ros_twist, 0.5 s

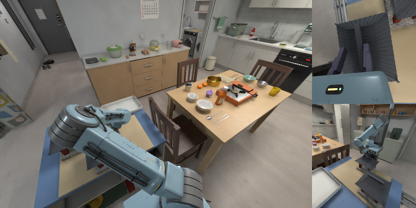R 506 219 205, 1 75 -66, 100 -1 0, 44. Base. Camera 13 142 810, 66 -39 -65, -51 -86 0

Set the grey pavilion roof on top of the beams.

twist: {linear: {x: -0.032, y: -0.068, z: 0.093}, angular: {x: 0.00, y: 0.00, z: 0.00}}
gripper: {position: 0.044}
cmd_vel: {linear: {x: 0.000, y: 0.000}, angular: {z: 0.000}}
